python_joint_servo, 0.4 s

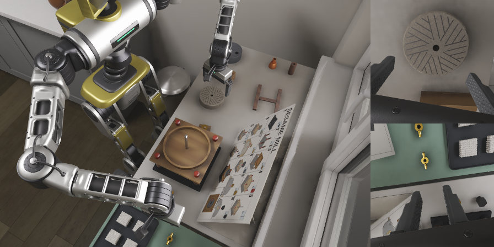R joints 82 50 -91 80 -94 82 -75, 510 -309 152, 0 0 -100, -96 -27 0, 33. L joints 71 68 -104 128 64 -70 -31, 299 254 70, 0 0 -100, -99 10 0, 110. Torso joints 465. Base. Camera 716 -427 1033, -36 40 -85, 78 62 -3
right.servo_j([1.439, 0.873, -1.594, 1.403, -1.635, 1.433, -1.312])
right.gripper.move(0.033)
left.servo_j([1.245, 1.191, -1.814, 2.239, 1.116, -1.230, -0.533])
left.gripper.move(0.110)
torso.move(0.465)
base.move(0.000, 0.000, 0.000)

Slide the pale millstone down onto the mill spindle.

right.servo_j([1.439, 0.872, -1.594, 1.402, -1.634, 1.432, -1.313])
left.servo_j([1.134, 1.101, -1.849, 2.132, 1.002, -1.139, -0.480])
